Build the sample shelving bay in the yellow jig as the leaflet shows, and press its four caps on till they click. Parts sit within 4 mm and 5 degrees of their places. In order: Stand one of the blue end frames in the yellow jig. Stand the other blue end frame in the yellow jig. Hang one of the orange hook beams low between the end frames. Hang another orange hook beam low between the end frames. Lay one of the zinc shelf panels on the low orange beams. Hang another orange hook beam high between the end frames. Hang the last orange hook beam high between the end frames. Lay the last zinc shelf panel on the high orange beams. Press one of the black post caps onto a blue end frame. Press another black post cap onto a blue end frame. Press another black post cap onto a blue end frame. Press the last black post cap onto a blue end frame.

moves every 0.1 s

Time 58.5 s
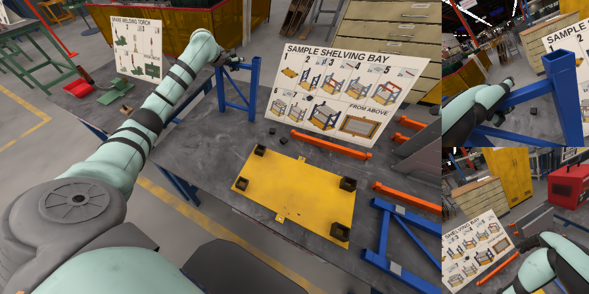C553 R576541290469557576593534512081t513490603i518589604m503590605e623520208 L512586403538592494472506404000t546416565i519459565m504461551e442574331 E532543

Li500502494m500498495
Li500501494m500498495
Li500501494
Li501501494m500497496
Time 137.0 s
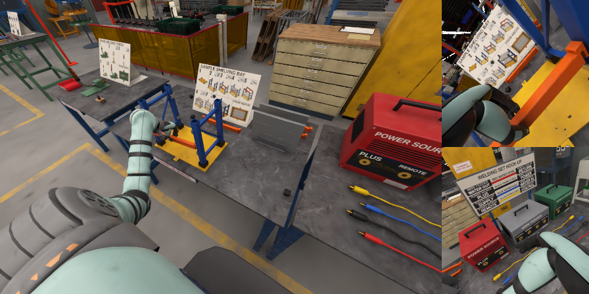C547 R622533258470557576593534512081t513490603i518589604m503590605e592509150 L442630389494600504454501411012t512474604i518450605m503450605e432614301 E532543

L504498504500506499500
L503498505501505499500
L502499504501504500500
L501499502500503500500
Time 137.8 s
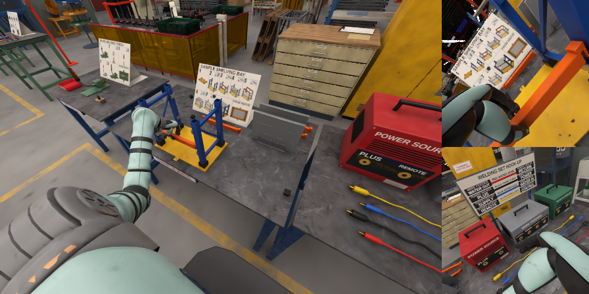C547 R622533258470557576593534512081t513490603i518589604m503590605e592509150 L443630392495600505446502416012t512474604i518450605m503449605e432612304 E532543

L499502499502500502500
L499503499
L500503499501500501500
L499503499
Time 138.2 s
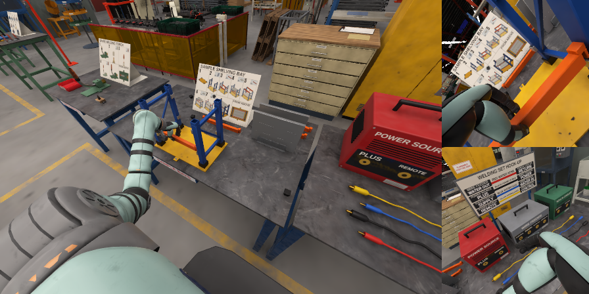C547 R622533258470557576593534512081t513490603i518589604m503590605e592509150 L443632392493599507446502416012t512474604i518450605m503449605e432613302 E532543

L499503499
L500503499
L500503499
hold
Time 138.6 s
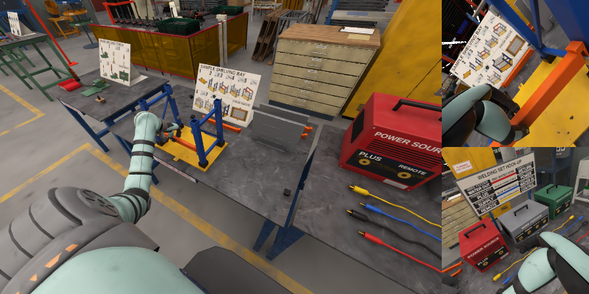C547 R622533258470557576593534512081t513490603i518589604m503590605e592509151 L443634392492599507446502416012t512474604i518450605m503450605e432614302 E532543

hold
hold
hold
L499499499
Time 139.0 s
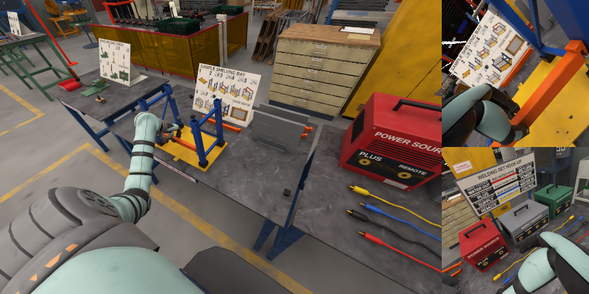C547 R622533258470557576593534512081t513490603i518589604m503590605e592509150 L443635392492599507446502416012t512474604i518450605m503450605e432614302 E532543

L498500500500501500500
L499499501500501499500
L499499501499501498500
hold
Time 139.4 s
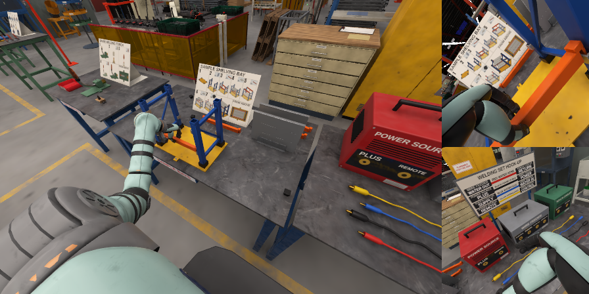C547 R622533258470557576593534512081t513490603i518589604m503590605e592509151 L443636392494600506445502417012t513474604i518450605m503450605e432613302 E532543

L499498500
hold
hold
L499500499499500500500
L499503499
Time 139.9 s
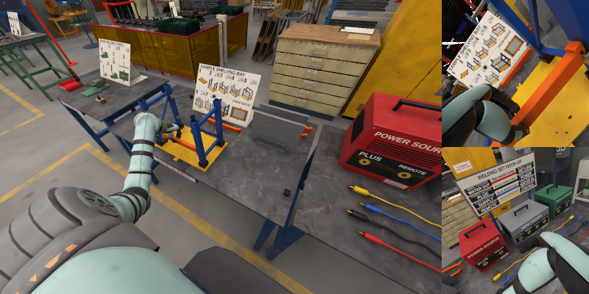C547 R622533258470557576593534512081t513490603i518589604m503590605e592509151 L443636392494600505445501417012t513474604i518450605m503450605e432613303 E532543

L499505500499500500500
L499505500
hold
L499499499
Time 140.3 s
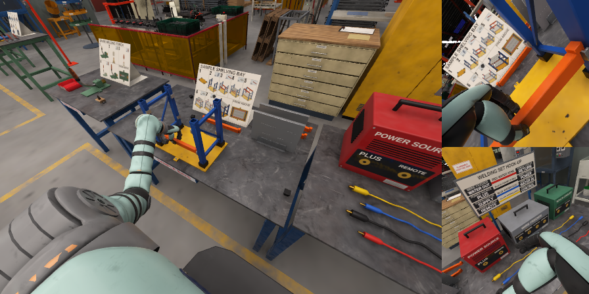C547 R622533258470557576593534512081t513490603i518589604m503590605e592509150 L443638392494600504445501417012t513474604i518450605m503450605e432613302 E532543

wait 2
Lt500494499i500504499m500502500
Lt499500500i500501500m500501500
Lt500501500i500499500m500499500
Lt500501500i500498500m500498500
L499499499t500502500i500498500m500497500
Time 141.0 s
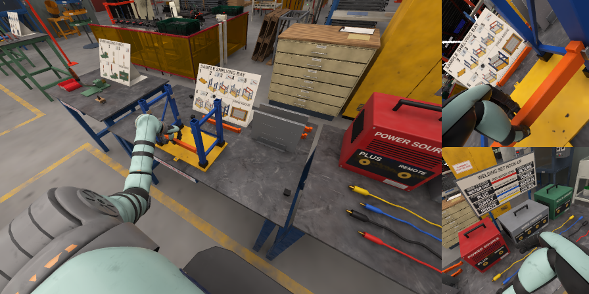C547 R622533258470557576593534512081t513490603i518589604m503590605e592509150 L443638392494600505445501417016t513476605i518448605m503448606e432613302 E532543

Lt500503500i500497500m500497500
Lt500508500i500491500m500491500
Li500491500m500491500
hold
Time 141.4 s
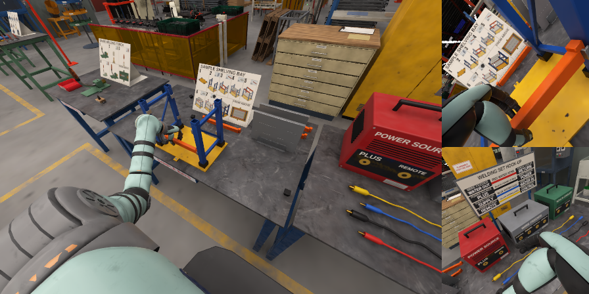C547 R622533258470557576593534512081t513490603i518589604m503590605e592509151 L443639392494600505445501417031t513483605i518439606m503439606e432613302 E532543

hold
hold
hold
L500495499
L500488499
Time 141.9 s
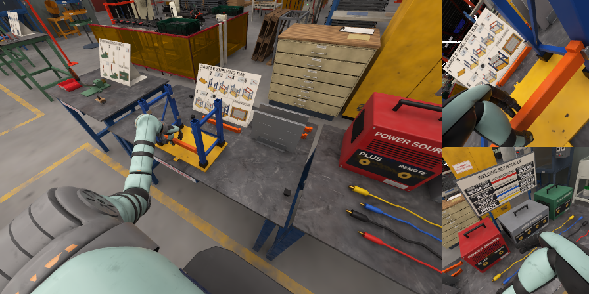C547 R622533258470557576593534512081t513490603i518589604m503590605e592509150 L443638392494600505445501417034t513484605i518438606m503437606e432613302 E532543

L500481499e502497505
L500474499500500499500
L500474499
L500481499
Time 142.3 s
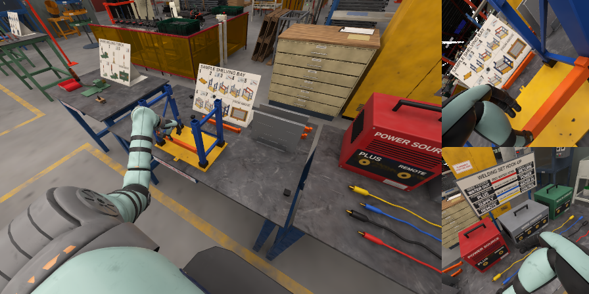C547 R622534258470557576593534512081t513490603i518589604m503590605e592509151 L443629392495600505445501417034t513484605i518438606m503437606e432611305 E532543

L500489499
hold
hold
hold
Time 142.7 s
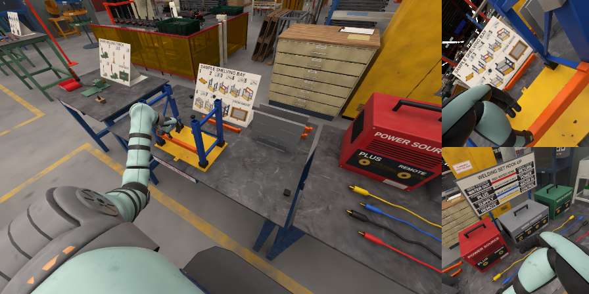C547 R622534258470557576593534512081t513490603i518589604m503590605e592509151 L443626392495600504445501417034t513484605i518438606m503437606e432611306 E532543

L500489499t500501500i500499500m501499500
L500478499
L499465500
L500456500e497486517
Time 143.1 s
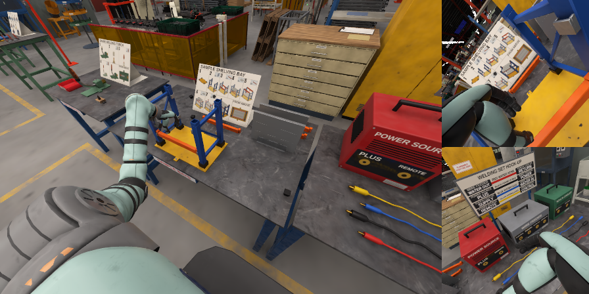C547 R622533258470557576593534512081t513490603i518589604m503590605e592509151 L443617392495600505445501417035t513484605i518437606m504437606e430608309 E532543

L500452499e497483519
L499450499e494479520
L499450499e492476521
L500451499e490474520
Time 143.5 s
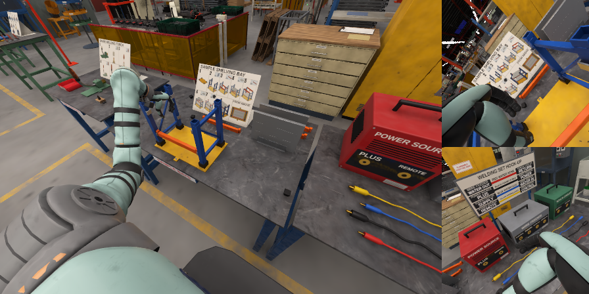C547 R622533258470557576593534512081t513490603i518589604m503590605e592509150 L443594392495600505445501417035t513485605i518437606m504436606e428599317 E532543

L500453499e490473518
L499458499e490473515
L499468499e492479511
L500480499
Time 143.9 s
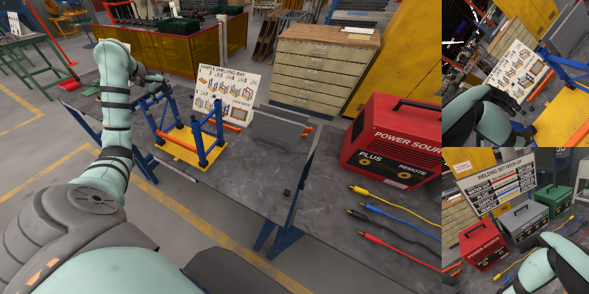C547 R622533258470557576593534512081t513490603i518589604m503590605e592509150 L443578392495600505445501417035t513485605i518437606m504436606e423588324 E532543

L500490499
hold
hold
hold
B502503500
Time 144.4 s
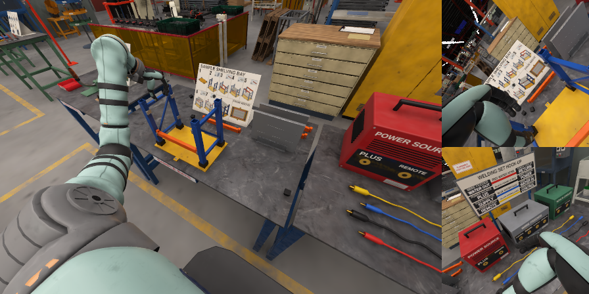C548 R622533258470557576593534512081t513490603i518589604m503590605e592509150 L443576392495600504445501417035t513485605i518437606m504436606e423586324 E532543

B506511500
B513523499
B519534499
B524543500
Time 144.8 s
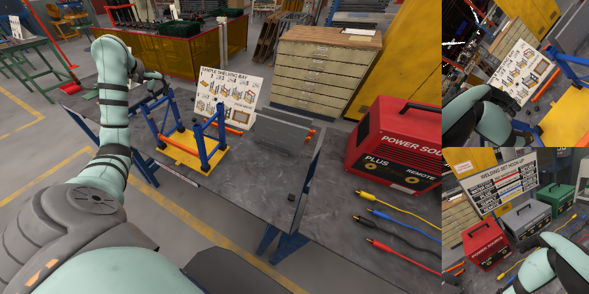C547 R621534258470557577593534512081t513490603i518589604m503590605e590509153 L442575393495600505444501417035t513485605i518437606m504436606e421587327 E532543

B527549499
B529552499
B529552499
B527549499
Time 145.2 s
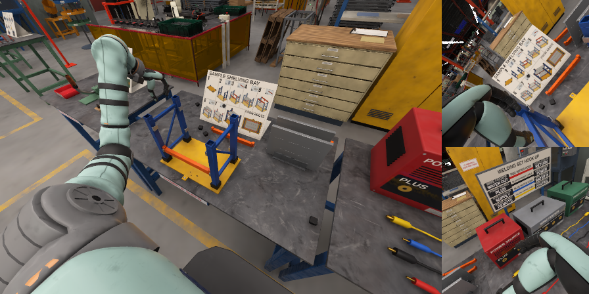C548 R622533258470558576594534512081t513490603i518589604m503590605e592509150 L443577392495600504445501417035t513485605i518437606m504436606e423586324 E532543

B523542499
B518533500
B512523500
B506511500
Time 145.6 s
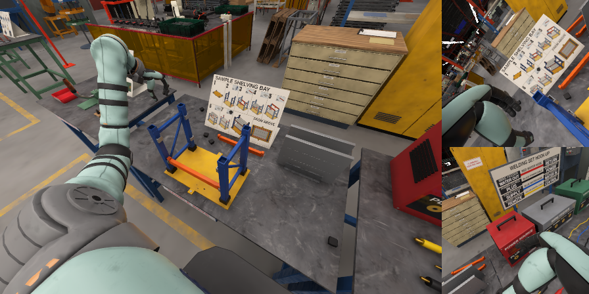C548 R622533257470558576594533511081t513490603i518589604m503590605e592509148 L443577391495600504444501417035t513485605i518437606m504436606e423586322 E532543

hold
hold
hold
hold
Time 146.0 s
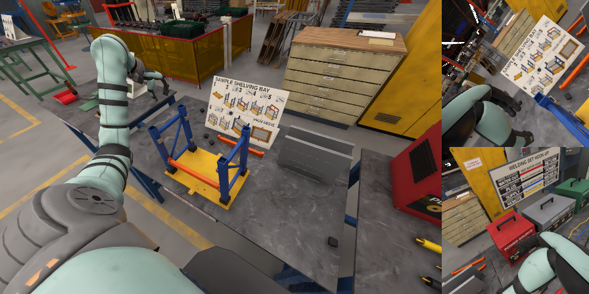C547 R622533258470557576593534512081t513490603i518589604m503590605e591510151 L443576392495600505444501417035t513485605i518437606m504436606e422586325 E532543

hold
hold
hold
hold
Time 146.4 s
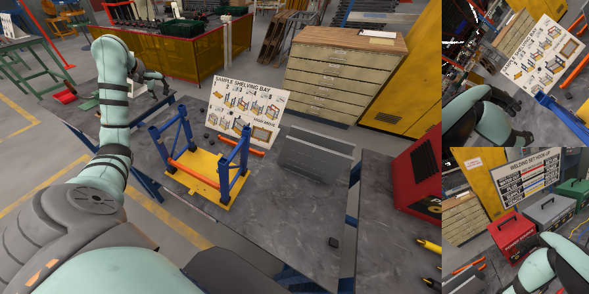C548 R622533258470558576593534512081t513490603i518589604m503590605e592509150 L443577392495600504445501417035t513485605i518437606m504436606e423586324 E532543

hold
L508498499498500498500
L517500500496499495500
L529502501495499492500
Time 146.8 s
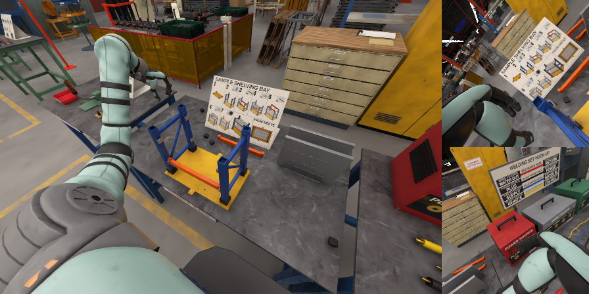C547 R622533258470557576593534512081t513490603i518589604m503590605e592509151 L447577392498600501445500416035t513485605i518437606m504436606e424586325 E532543

L541504501495499491500e520504507
L547506501495499492500e526506507
L547508502495499493500e527507506
L546510503496499493500e528508505
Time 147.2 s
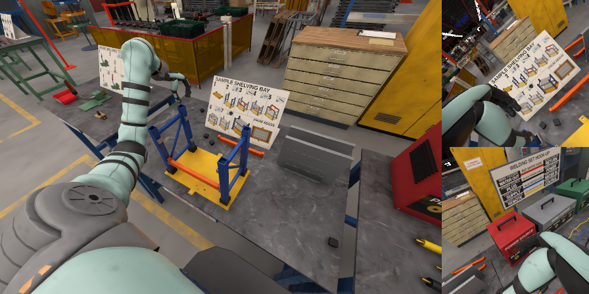C548 R622533258470557576593534512081t513490603i518589604m503590605e592509150 L467580393510599493446499416035t513485605i518437606m504436606e433588328 E532543

L546513504497500494500e530509503
L544516505498500496500e530509501
L543519505499499497500e529509499
L542522506e528509497
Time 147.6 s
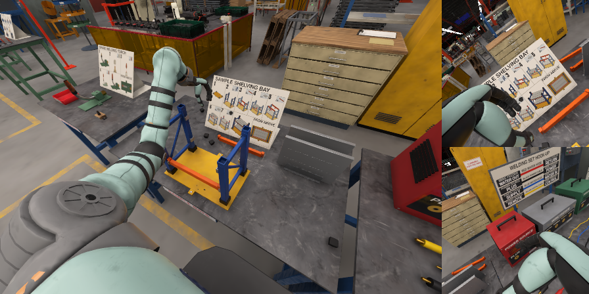C548 R622533258470557576593534512081t513490603i518589604m503590605e592509150 L487588395516598489447499415036t513485605i518437606m504436606e446591329 E532543

L540525506
L536529506
L533533506
L530536506
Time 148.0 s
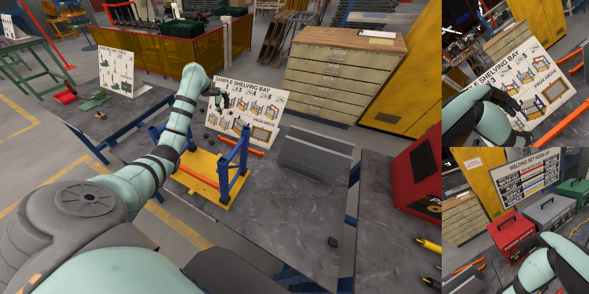C548 R622533258470557576593534512081t513490603i518589604m503590605e591509150 L504601398517598488447499415036t513485605i518437606m504436606e456594327 E532543

L526539505
L522542504
L518544503
L514546502
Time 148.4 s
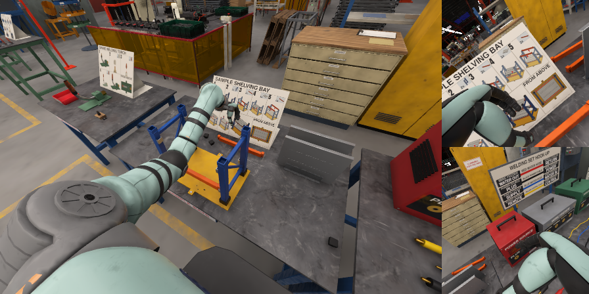C548 R622533258470557576593534512081t513490603i518589604m503590605e591509150 L515620400517598488447499415036t513485605i518437606m504436606e462597324 E532543

L511546502
L508544500
L505540499501500500500
L502530498
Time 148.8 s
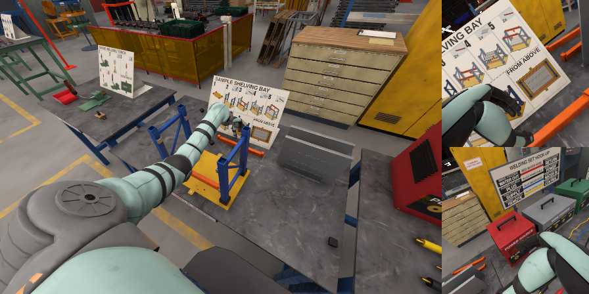C548 R622533258470557576593534512081t513490603i518589604m503590605e591509150 L520639400517598489447499415036t513485605i518437606m504436606e465599322 E532543

L500519498
L499508499
L499501500
hold
